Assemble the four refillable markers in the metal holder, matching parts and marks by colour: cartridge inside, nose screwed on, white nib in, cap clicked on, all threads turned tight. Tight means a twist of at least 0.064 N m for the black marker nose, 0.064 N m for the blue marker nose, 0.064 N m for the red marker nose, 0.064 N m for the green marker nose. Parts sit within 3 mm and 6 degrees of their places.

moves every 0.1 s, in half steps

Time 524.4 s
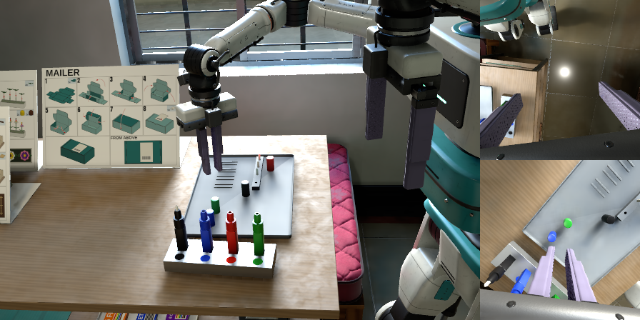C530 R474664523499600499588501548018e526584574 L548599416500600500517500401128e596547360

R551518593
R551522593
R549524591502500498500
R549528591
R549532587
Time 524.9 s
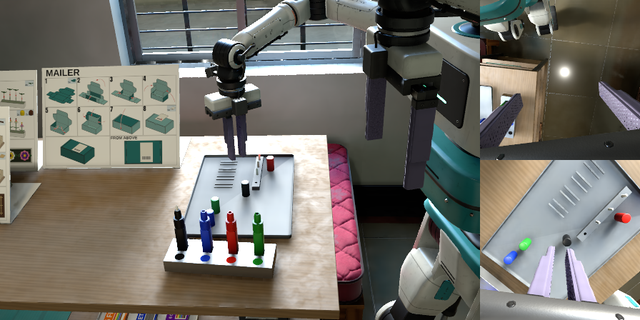C530 R488671549500600499588501548018e542588595 L548599416500600500517500401128e596547360

R545538581
R541540575
R535544563
R527544548
R518546532
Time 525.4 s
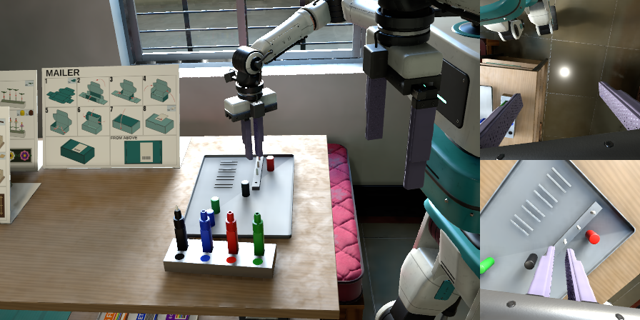C530 R497683566500600499588500548018e557594606 L548599416500600500517500401128e596547360

R510544520
R506526510
hold
hold
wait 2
R498500498
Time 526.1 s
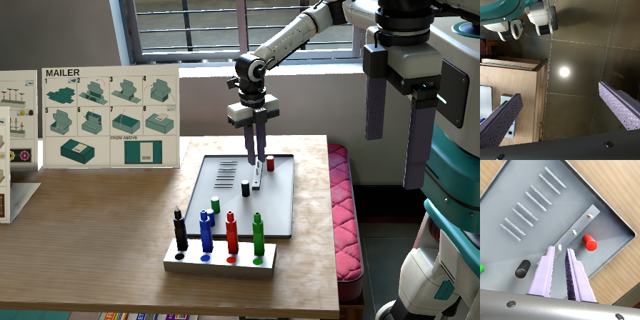C530 R498687568500600500588500548018e558595606 L548599416500600500517500401128e596547360

hold
hold
R500502500
R500514502
R500524502e490500492
R500528502e488500492
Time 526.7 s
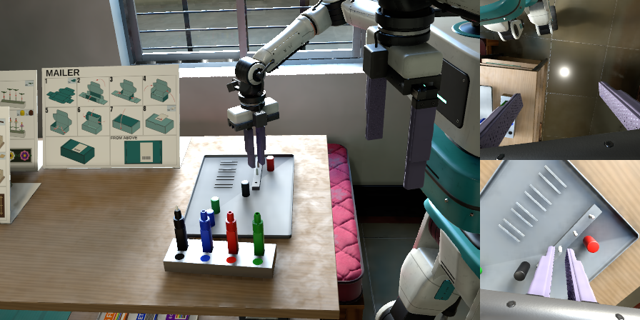C530 R498690568500600500588500548018e557595606 L548599416500600500517500401128e596547360

R500526500
R502520500500498500500
R500512500
R500506500
hold
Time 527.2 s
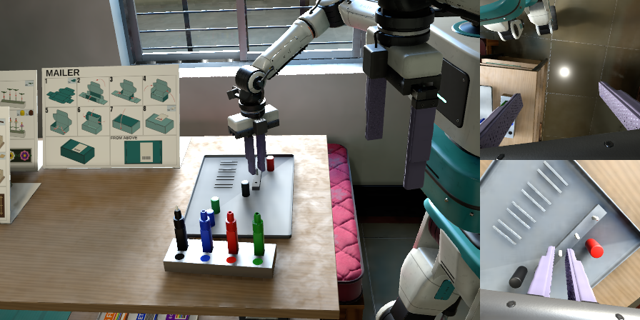C530 R498695568501600500587500548018e555596605 L548599416500600500517500401128e596547360

hold
R500500500500500500482
hold
hold
hold
hold
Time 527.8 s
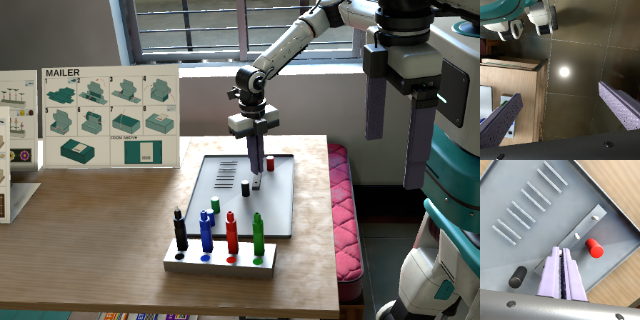C530 R498695568501600500587500548004e555596605 L548599416500600500517500401128e596547360

hold
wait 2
R498468498
R496436492
R490424472
R483426450
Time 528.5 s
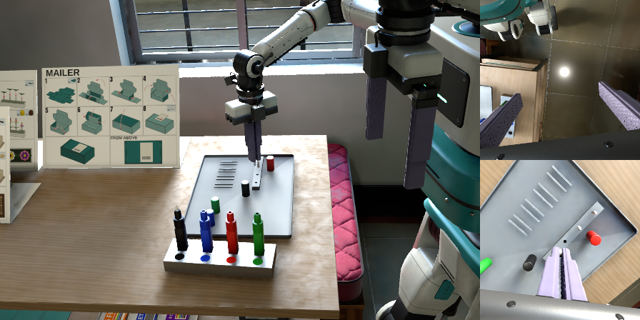C530 R496681564500600500588500548004e556594605 L548599416500600500517500401128e596547360

R475432432e458470473
R471440420
R469448412
R467456407
R465462405
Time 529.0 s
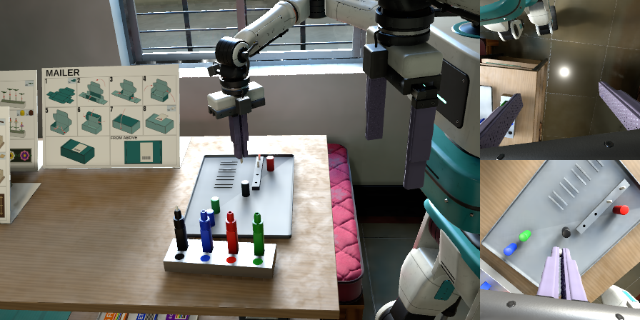C530 R488666540501600500587499548004e542586594 L548599416500600500517500401128e596547360

R467466403
R465472403
R465474403
R466478401
R466482401498502502500e457486415
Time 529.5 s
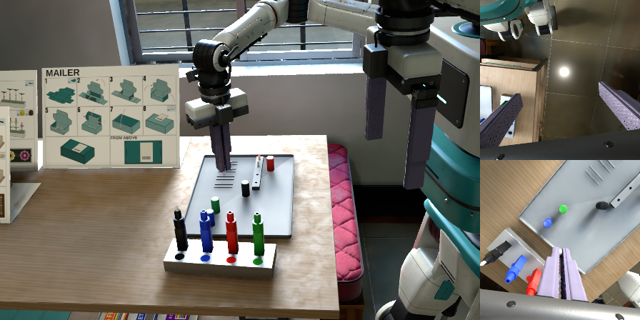C530 R479659513501600500588499548004e526582573 L548599416500600500517500401128e596547360

R465486405
R465486409
R471494418
R475498428
R479508442
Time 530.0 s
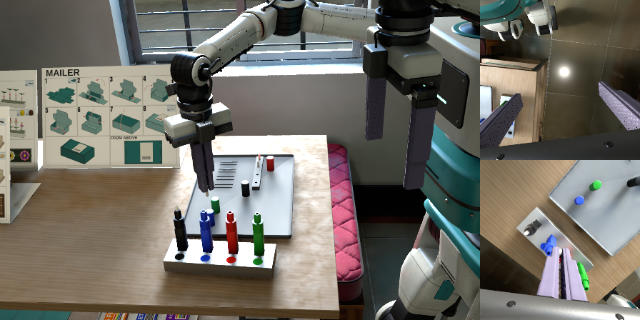C530 R471657490501600500588499548004e518582550 L548599416500600500517500401128e596547360

R483514454
R490510474
R496504492
hold
hold
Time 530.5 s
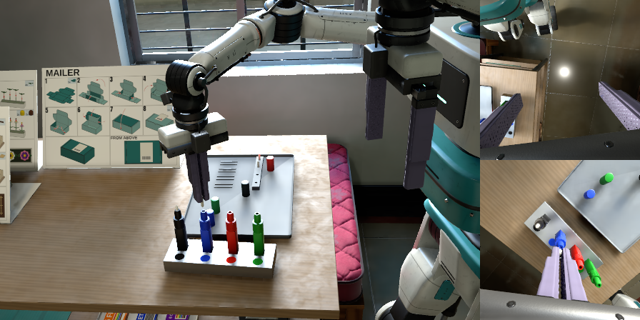C530 R469659486500600499588500548004e517584543 L548599416500600500517500401128e596547360

hold
hold
R500502500
R500506500
R500510500
R500512500
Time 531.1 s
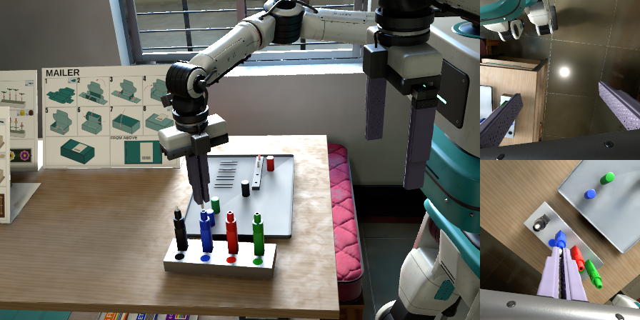C530 R469660486500600499588500548004e517584543 L548599416500600500517500401128e596547360

R500512500
R500510500
R500510500
R500512500
R500512500
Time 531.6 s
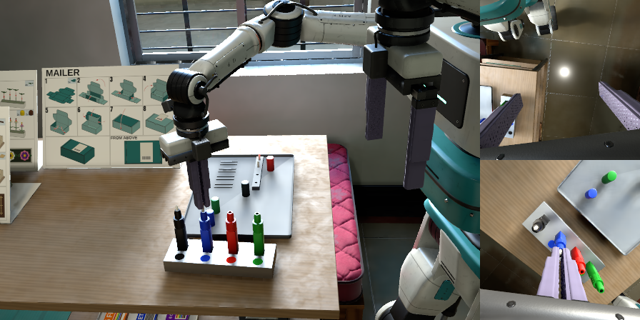C530 R469664486500600499588500548004e517586543 L548599416500600500517500401128e596547360

R500510500
R500510500
R500510500
R500510500
R500508500
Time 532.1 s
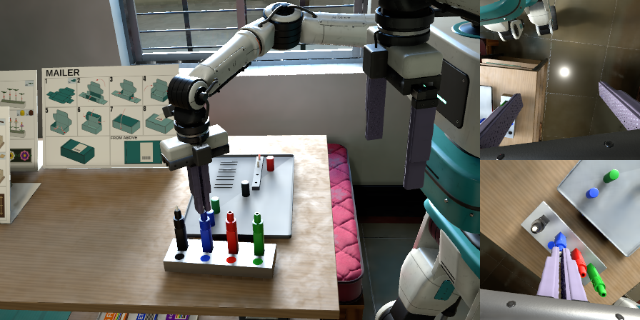C530 R469666485500600499588500548004e517587543 L548599416500600500517500401128e596547360

R500506500
hold
hold
R500502500500500498514
hold
hold
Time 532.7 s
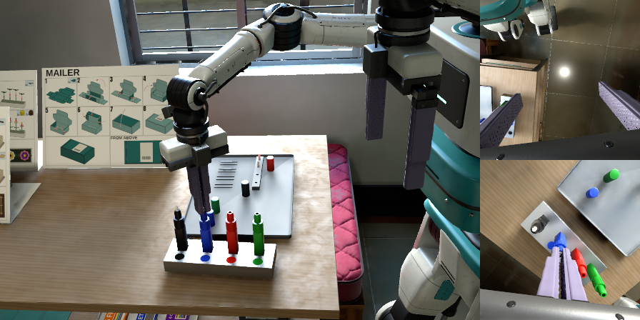C530 R469666485501600499588499548004e516588543 L548599416500600500517500401128e596547360

hold
hold
hold
R502496504
R506480518500496502500
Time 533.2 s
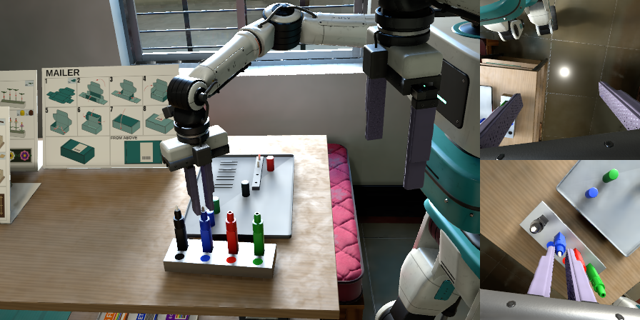C530 R470666486501600500588499548018e516588543 L548599416500600500517500401128e596547360

R511468538500494502500
R519476562500490500500
R527490580500486498500
R529500590500486498500
R531504594500486498500
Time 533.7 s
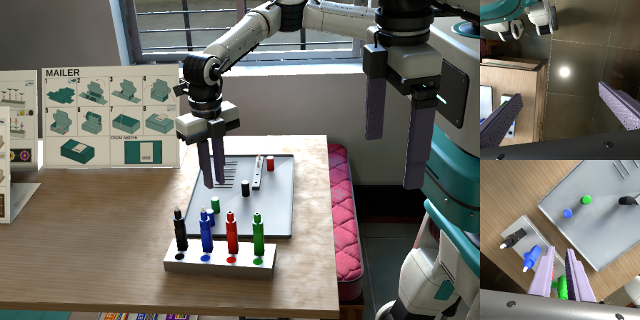C530 R476662506500600499582500558018e521584562 L548599416500600500517500401128e596547360

R533508597502484500500
R533508595502484500500e543498581
R531512594500484498500e545498573
R531514594500484498500e549508571
R531516594500486498500e553514569
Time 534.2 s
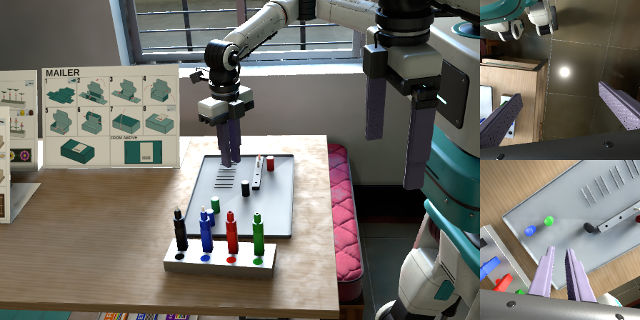C530 R484665533500600499572500570018e533584585 L548599416500600500517500401128e596547360

R531518594502486498500
R531522594502484500500
R531526592500484500500
R531528592500486498500
R531530590502486498500
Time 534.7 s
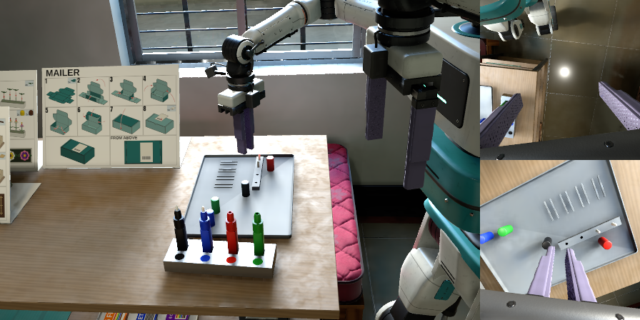C530 R493672559501600500561500579018e550590602 L548599416500600500517500401128e596547360

R527534582502486500500
R523538574500488500500
R521540562500490500500
R515542548502492500500
R512544532
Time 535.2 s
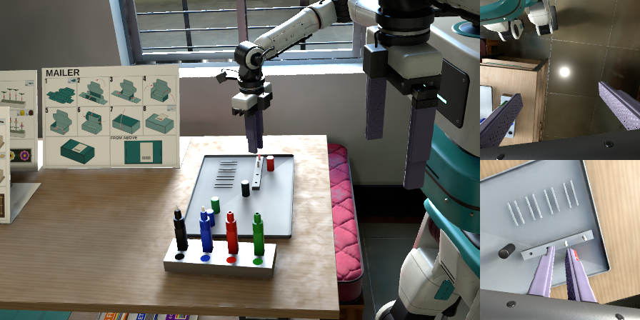C530 R498683576501600500553500585018e562595608 L548599416500600500517500401128e596547360

R506540520500498500500
R502524510500498500500
hold
hold
R500500498
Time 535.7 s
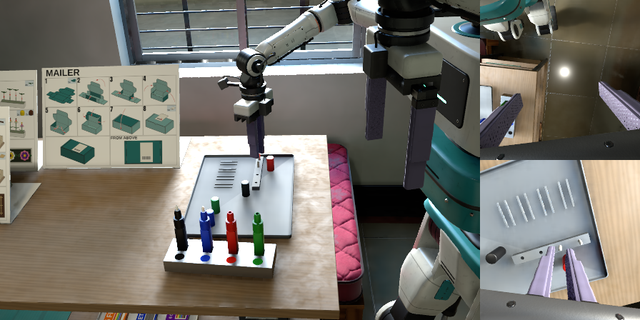C530 R499687578501600500552500585018e562596609 L548599416500600500517500401128e596547360

R500512498500500502500
R502524498
R502528500
R500526502
R498518500
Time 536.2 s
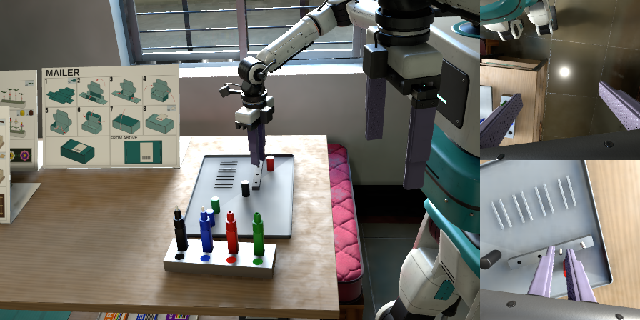C530 R499693578500600500552500585018e561597608 L548599416500600500517500401128e596547360

R500512500
hold
hold
R500500500500500500482
hold
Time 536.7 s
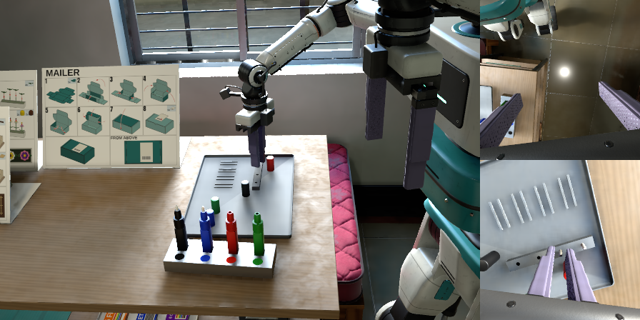C530 R499694578500600500552500585016e561597608 L548599416500600500517500401128e596547360

hold
hold
hold
hold
R498470498
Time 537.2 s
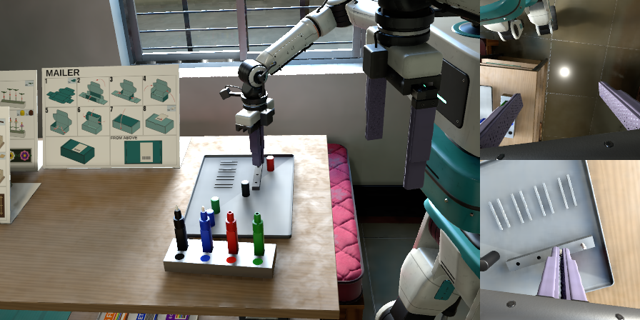C530 R499694578500600500552500585004e561597608 L548599416500600500517500401128e596547360

R498438490
R496426470e502480500 Le500500500
R491428450
R487436430
R487444418
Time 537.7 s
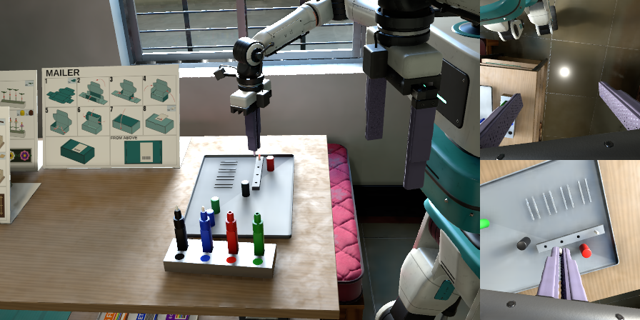C530 R497675565500600500552500585004e559593607 L548599416500600500517500401128e596547360

R485452410
R483458406
R483464404e441476457
R483468404e441472451
R484472402e441476445
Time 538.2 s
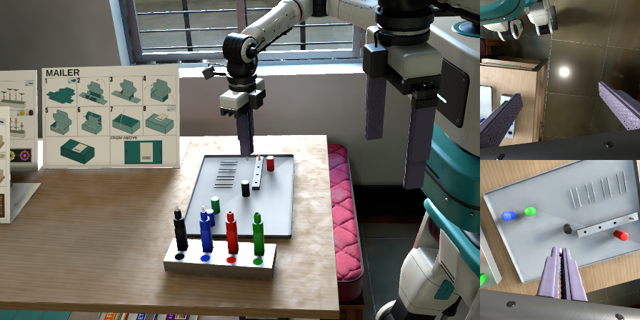C530 R493664539500600501552499585004e543586596 L548599416500600500517500401128e596547360

R484474402e443478439
R484476400
R484478400
R484484400
R484486400
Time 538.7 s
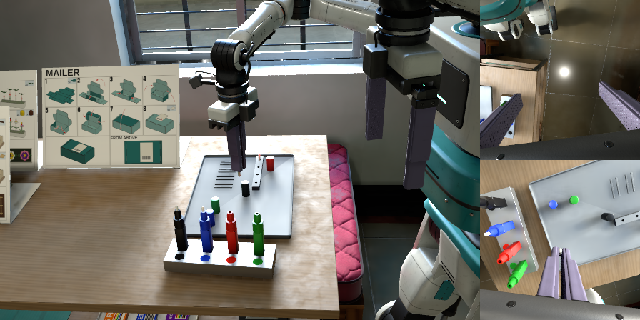C530 R488658511500600501552499585004e528581576 L548599416500600500517500401128e596547360

R483488404
R485492410
R485496420
R487500428e481496434
R489508440
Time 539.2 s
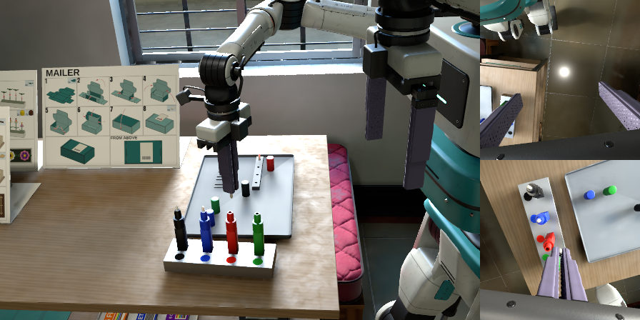C530 R485657488501600501552499585004e519580555 L548599416500600500517500401128e596547360

R493512454
R496510474
R498504492
hold
hold
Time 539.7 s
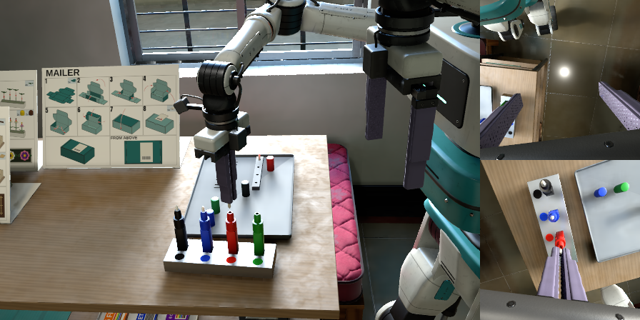C530 R484659483500600500552500585004e518581549 L548599416500600500517500401128e596547360

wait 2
R500502500
R500506500
R500512500
R500512500
R500510500
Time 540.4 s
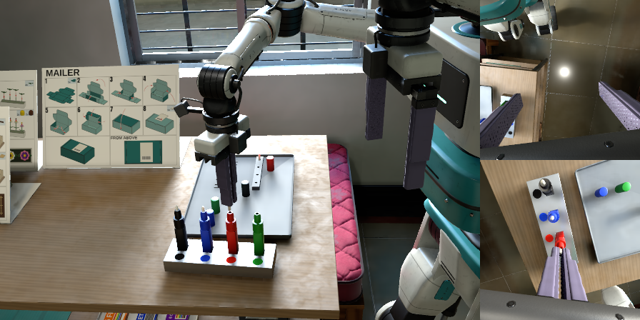C530 R484661483500600500552500585004e518582549 L548599416500600500517500401128e596547360

R500510500
R500510500
R500510500
R500512500
R500512500
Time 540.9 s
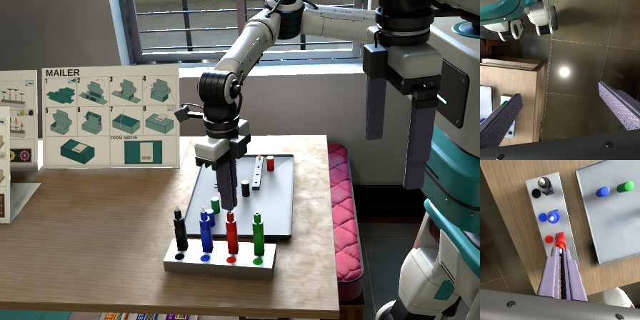C530 R484664483500600500552500585004e518584549 L548599416500600500517500401128e596547360

R500510500
R500510500
R500510500
R498510500
hold
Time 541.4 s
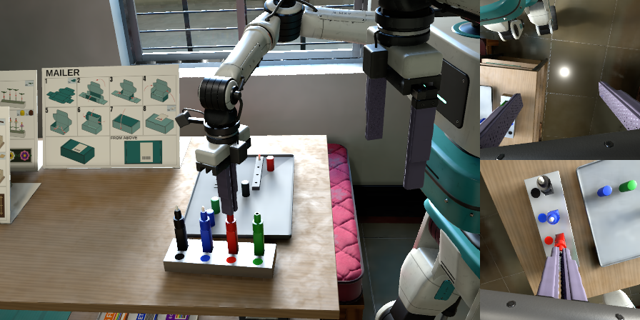C530 R484666483500600500552500585004e517585549 L548599416500600500517500401128e596547360

hold
hold
R500504500500500498514
hold
hold
hold
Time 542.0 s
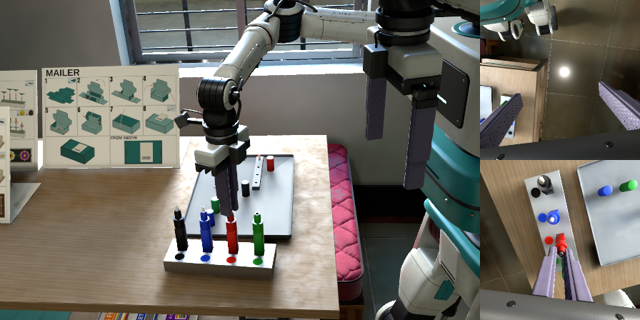C530 R484666483501600500552499585019e517585548 L548599416500600500517500401128e596547360

hold
hold
R502490512
R506472530
R509468554
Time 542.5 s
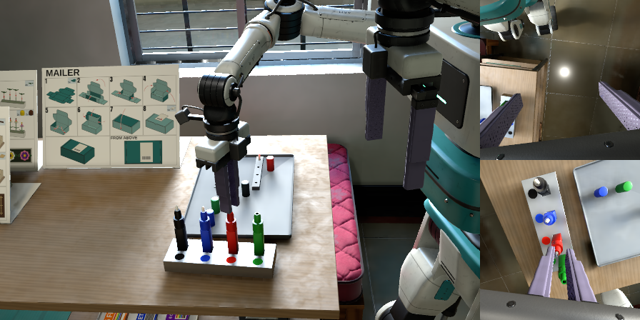C530 R484664486501600500552499585018e518584552 L548599416500600500517500401128e596547360

R513482580
R514496598
R516502604
R518506606e543498587
R516508606
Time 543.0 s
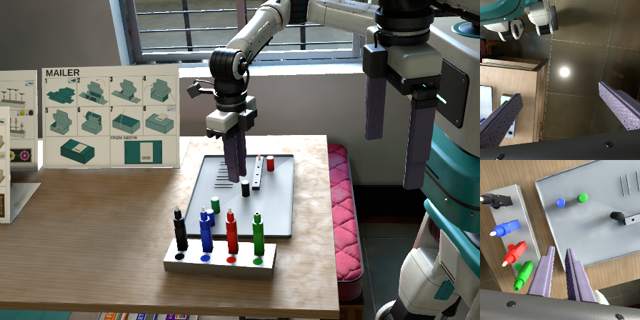C530 R488662512500600500552500585018e527582575 L548599416500600500517500401128e596547360

R516510604
R518514604
R516514606
R516516606
R516520604
